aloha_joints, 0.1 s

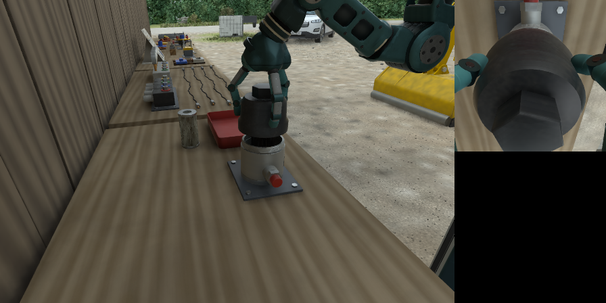R joints -52 4 118 -17 -85 -157, 329 268 170, 0 0 -100, -91 -42 0, 96, tips 0 -57 152, 48 28 152, -48 28 153. Torso joints 845. Base. Camera 13 728 364, 60 -65 -47, -74 -67 -3
[-0.910, 0.073, 2.058, -0.297, -1.489, -2.742, 0.65, 0.000, -0.057, 0.152, 0.048, 0.028, 0.152, -0.048, 0.028, 0.153, 0.845, 0.000, 0.000, 0.000]

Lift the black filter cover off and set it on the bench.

[-0.949, 0.141, 2.144, -0.309, -1.642, -2.772, 0.55, 0.000, -0.025, 0.147, 0.004, 0.005, 0.137, -0.006, 0.003, 0.139, 0.845, 0.000, 0.000, 0.000]
